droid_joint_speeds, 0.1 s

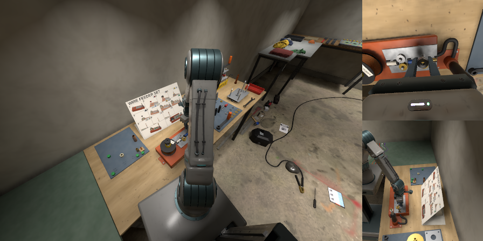R joints 35 30 4 119 -4 32 -38, 432 -230 113, 0 0 -100, 18 -98 0, 29. Torso joints 594. Base. Camera -9 107 765, 57 -36 -73, -54 -84 0

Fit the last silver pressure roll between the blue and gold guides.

[-0.01, 0.02, -0.01, 0.00, 0.00, -0.02, 0.00, 0.87, 0.000, 0.000, 0.000, 0.00]
